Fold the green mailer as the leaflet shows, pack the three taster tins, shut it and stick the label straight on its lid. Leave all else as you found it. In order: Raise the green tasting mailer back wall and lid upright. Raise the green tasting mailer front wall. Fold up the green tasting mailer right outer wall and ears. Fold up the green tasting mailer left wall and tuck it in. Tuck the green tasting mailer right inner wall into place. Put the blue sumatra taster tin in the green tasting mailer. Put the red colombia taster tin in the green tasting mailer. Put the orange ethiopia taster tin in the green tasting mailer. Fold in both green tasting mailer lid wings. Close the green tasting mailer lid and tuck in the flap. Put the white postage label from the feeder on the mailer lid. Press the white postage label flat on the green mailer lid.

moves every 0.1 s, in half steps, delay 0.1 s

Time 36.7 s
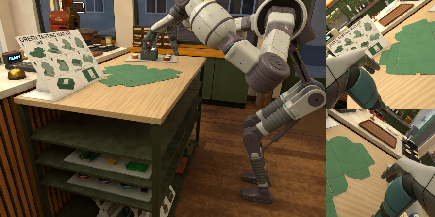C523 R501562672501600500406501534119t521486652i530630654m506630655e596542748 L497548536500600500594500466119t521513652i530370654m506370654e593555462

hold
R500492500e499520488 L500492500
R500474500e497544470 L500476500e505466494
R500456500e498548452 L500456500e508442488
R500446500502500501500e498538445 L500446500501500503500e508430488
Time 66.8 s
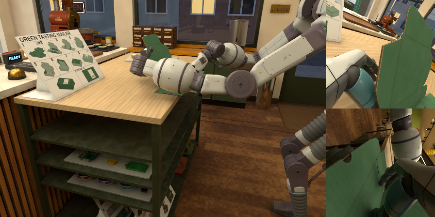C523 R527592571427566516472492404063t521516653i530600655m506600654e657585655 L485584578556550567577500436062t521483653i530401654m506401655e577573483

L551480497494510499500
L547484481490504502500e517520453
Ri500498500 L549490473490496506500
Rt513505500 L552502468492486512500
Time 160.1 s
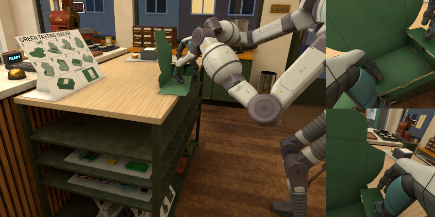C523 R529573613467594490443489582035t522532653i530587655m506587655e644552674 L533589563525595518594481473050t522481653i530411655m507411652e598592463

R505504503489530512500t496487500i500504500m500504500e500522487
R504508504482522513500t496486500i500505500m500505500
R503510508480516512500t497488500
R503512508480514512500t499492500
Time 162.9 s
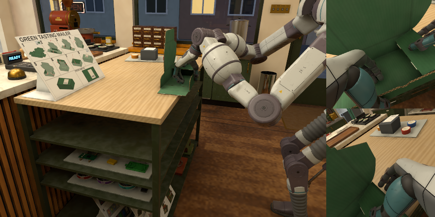C523 R528581607437567460466524591056t526518653i530594654m506594654e661573669 L533589563525595518594481473050t522481653i530411655m507411652e598592463

R497520492523512494500t496521497i500491499m500495499
R495520497t493513499i500495500m500498500
Rt492507500i500498500m500501501
R493522501507502499500t492506499
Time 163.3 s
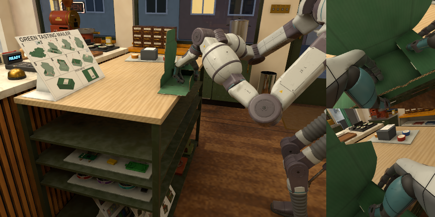C523 R529581606437572470472515595049t530521653i530592654m506590653e655573665 L533589563525595518594481473050t522481653i530411655m507410652e598592463

R493522501t492507499i500497500m500500501
Rt492506499i500498500
Rt491505500i500499500
R493520501499504497500t492504500m500501500
R495514502486508497500t492503500i500501500m500503500
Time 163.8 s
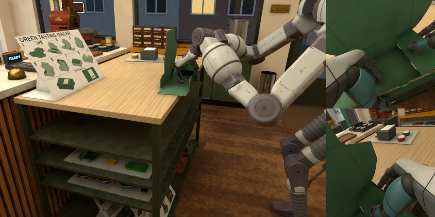C523 R529581606436571471472514595050t530520653i530592655m506590655e655574665 L533589563525595518594481473050t522481653i530411655m507410652e598592463

R496508500475512496500t492501500i500503500m500504500
R497498501470514496500t492500500i500503500m500504500
R500494500477510497500t493500500i500503500e502508492
R500496500487506498500
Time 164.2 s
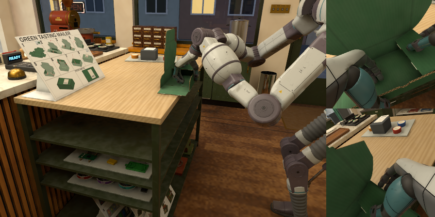C523 R529581605435567464479530593053t524521653i530595655m506594655e656577663 L533589563525595518594480473050t521481653i530411655m507411652e598592463

Rt499499500
R496502498500500500500t501500500
hold
R498502499
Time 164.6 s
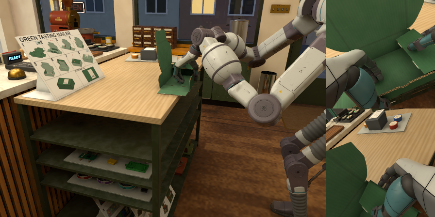C523 R529580605435565462482536592055t521521653i530597655m506595655e656577662 L533589563525595518594480473050t521481653i530411655m507411652e598592463

Ri500498500
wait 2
Ri500497500
R496502498
hold
Ri500497500
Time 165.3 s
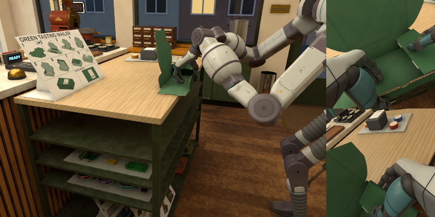C523 R529580605435565462482535592055t521521653i530596655m506595655e656577662 L533589563525595518594480473050t521481653i530411655m507411652e598592463

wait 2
R501508494513500500500i500496500
R505514491524500501500t500502500i500498500m500498500
R503518490525500499500t500504499i500497499
R497518496519502498500t499507499i500496499m500498499
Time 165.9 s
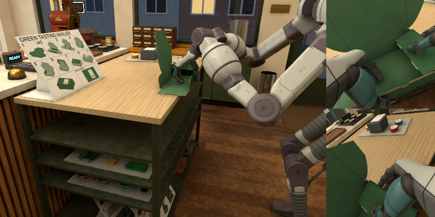C523 R530581605434568467481528594054t522521654i530595655m506595655e655577662 L533589563525595518594480473050t521481653i530411655m507411652e598592463

R494520499518504496500t499505499e480496495
R493522501517502493500i500496500m500499500
R492522507510492494500m500499500
R493524514502482496500t497504500
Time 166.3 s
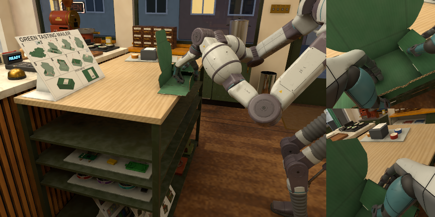C523 R530583605435572477483516597049t524524653i530593654m506593654e652576661 L533589563525595518594480473050t521481653i530411655m507411652e598592463

R496528516507484499500t496505500
R499528511515492501500t494507499i500499500
R499530506521498504500t494508499i500499500
R499532506521500502500
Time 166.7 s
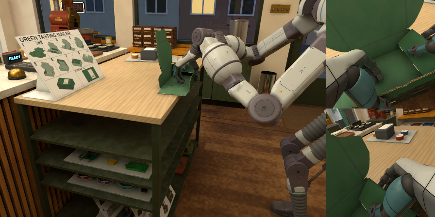C523 R530585606437573474474512596051t529520653i530591654m506592654e655575664 L533589563525595518594481473050t522481653i530411655m507410652e598592463

R501534507521502502500e502500501
R500534509520502501500
R498536508516504499500
hold
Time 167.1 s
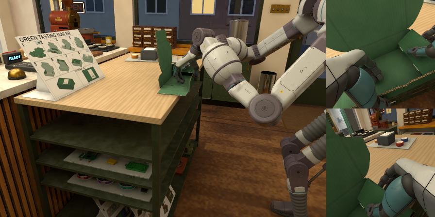C523 R531585606434573481473501596051t536520653i530591654m506592654e655574665 L533589563525595519594481473050t522481653i530411655m507410652e598592463

R494534508506504496500t485510500i500499500m500499500
R491532509503504495500t485511500i500498500
R493530510501504494500t485512499m500499500
R492528512499502493500t485513499i500497499m500498500
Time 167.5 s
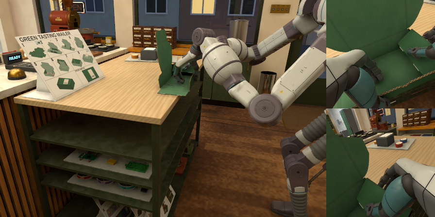C523 R531585606434573482474501597050t537520653i530590654m506592654e656575665 L533589563525595519594481473050t522481653i530411655m507410652e598592463

R490526511498502495500m500499500
R491526513496502494500
R492524512496502494500
R492524512496502494500
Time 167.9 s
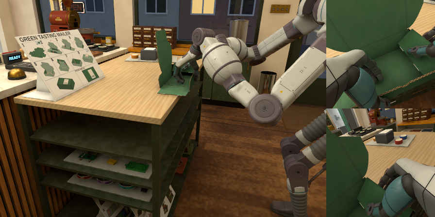C523 R531585606435573478474507596047t536521653i530587654m506590654e656575665 L533589563525595519594481473050t522481653i530411655m507410652e598592463

R492522512496502494500
R494522512496502494500
R494520512496502494500t489514498
R494520512496502496500t489515498i500499500m500499500
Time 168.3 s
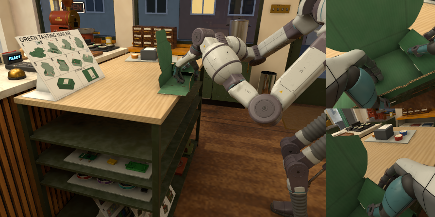C523 R531585607437573473475513596048t533520653i530587653m506590654e656575665 L533589563525595519594481473050t522481653i530411655m507410652e598592463

R495520511496502496500t490516498i500498500
R496518512t491517498
R496518512500502496500t491518498i500497500m500499500e502494505
Rt491519497m500499499
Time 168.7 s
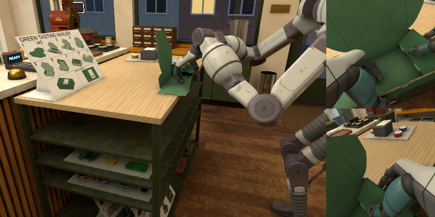C523 R531586607438572470475518595048t532520653i530586654m506589654e657575665 L533589563525595519594481473050t522481653i530411655m507410652e598592463

Rt491521496i500497499
R497518510504500497500t492522496i500497499m500499499
Rt492522496i500496499m500499500
R495516509t492523496
R493510505t492524496i500494499m500499500
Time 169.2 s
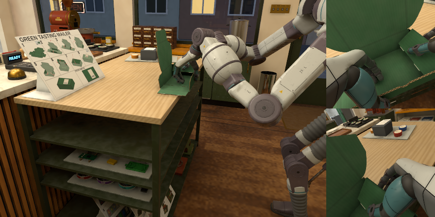C523 R531586607438572470476519595046t531520653i530586653m506588653e657575665 L533589563525595519594481473050t522481653i530411655m507410652e598592463

R494508504m500499500 L503510499501498498500t500495500i500502500m499497502
Rt493524496i500493499 L509496496504498500500t500491499i500505499m499498502
Ri500491498 L516484499510496503500t501484498i500509498m499501501
Rm500499500 L516476508515496505500t501479496i500512497m499505499
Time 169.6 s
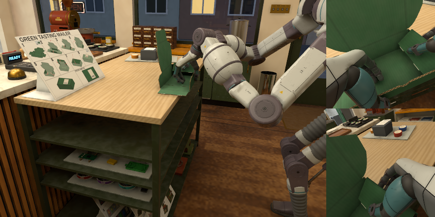C523 R530585606438573470476519595044t530523653i530588654m506587653e656575664 L534588563524595520595482473047t522478653i530413655m507408654e599593462

Rt494519496i500488497 L518472527521496508500t502478495i500512497m500506498
R499512502t494521495i500483496m500496499 L520472544523498507500t502485496i500506498m500504499
L521476556523498507500t501490499i500505500m500506500
L523482561522498509500t501493499i500504500m500506500
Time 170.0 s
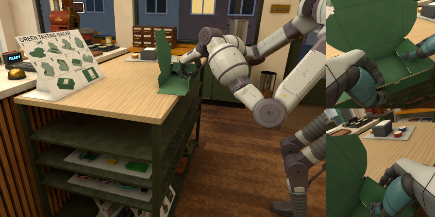C523 R530585607438573471477518596041t530527653i530591654m506586653e655575664 L537583568518593532596490474019t522460650i530426651m506414652e604596463

L523490561521498508500i500503500
L521496556518498505500t502494498i500503499
L515504546511500501500t501495499i500503500m500504500
L509508536t500511504i500489503m500499502
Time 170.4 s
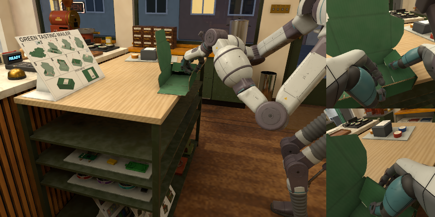C523 R530585607438573471477518596040t530527653i530590654m506585653e655575664 L542580580513588545597499474010t522456650i530430651m506420652e610601469

L505512530502500501500t499515505
L503516524t499515504
L504514518t500509502
L502508510t500502500
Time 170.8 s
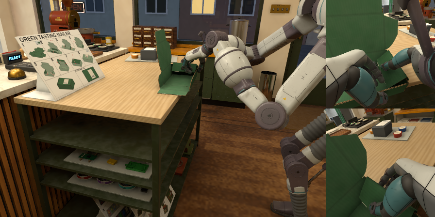C523 R530585607438573471477518596040t530527653i530590654m506585653e655575664 L544582586513587547597500474029t521468654i530420654m506419654e611603473

Lt501496499
Rt495521496i499482497 Lt500494499
hold
hold
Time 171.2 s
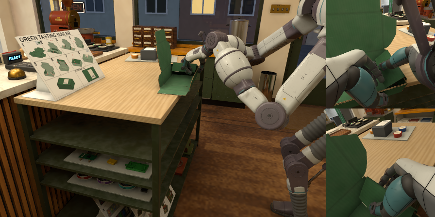C523 R530585607438573471477518596040t530527653i530590654m506585653e655575664 L544583588513587547597500474028t521468654i530419654m506419654e612603474

hold
L497502501t500498499
L496502500
hold
Lt500497499
Rt496521495m500498500
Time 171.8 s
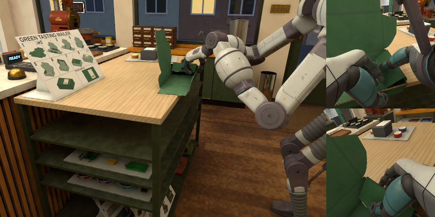C523 R530585607438573471477518596040t530527654i529590655m506585653e655574664 L544583588513587547597500474027t521467653i530419654m506419654e612603474

hold
hold
L496492500505498498500t500499500m500501500
L495486502511496496500t500498500
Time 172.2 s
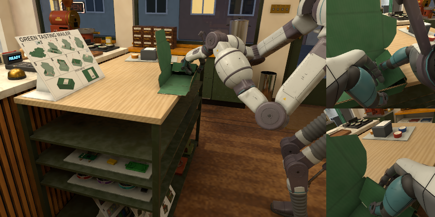C523 R530585607438573471477518596040t530527654i529590655m506585653e655574664 L544583588513587547597500474027t521466653i530419654m506419654e612603474

L495490506t501494499i500502500m500502500
L496502512t501489498i500505499m500503499
L496510512t502488497i500506499
L498514508m500503499
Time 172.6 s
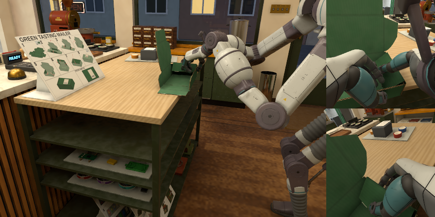C523 R530585607438573471477518596040t530527654i529590655m506585653e655574664 L543581589513585552597500475020t521462652i530422654m506422654e613604475

Lt500504501i500497501m500498501
Lt500506502
L496504503t499506502
Rt497521495i500482495 Lt500503501
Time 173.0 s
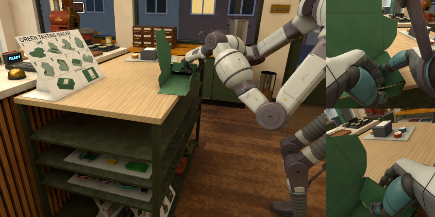C523 R530585607438573471477518596040t530527654i529590655m506585653e655574664 L543582590514585552597499476024t521465653i530421654m506421654e613604476

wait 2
Lt500498500
R498510499t498514497i500489498m500499500
R496506500t500503500i500497500m500499500 L497504501t500497499
R495502502498496499500t500499500i500501500m500501500 L496506503t500496499
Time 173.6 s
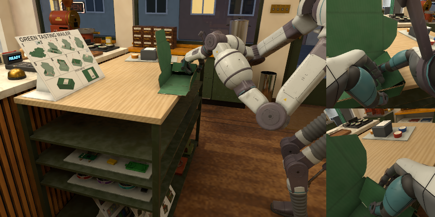C523 R530585607438573471477518596040t530527653i530590654m506585653e655574665 L543582590513585552597500476026t521467654i530421654m506420654e613604476

R495498506489486499500 Li500499500
R496492512480478499500t500499500i500501500m500502500 Lt500496499
R496486516478474500500m500502500 Lt500495499
R499484515476474499500t500498500i500502500m500503500
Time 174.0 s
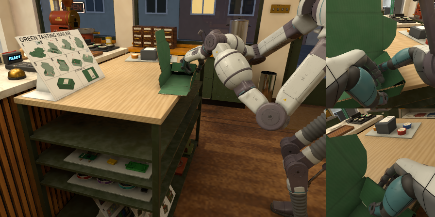C523 R529584608441571462469524592043t531525654i530592654m506586653e658573667 L543583590513584552597500476025t521466654i530420654m506420654e613604476

R500490513477476497500t500497500i500503500m500503500e529476535 Lt500495499i501499501
R500494513476480495500
R500496513477482493500i500501500
R501496512477484493500t497499500m500503501
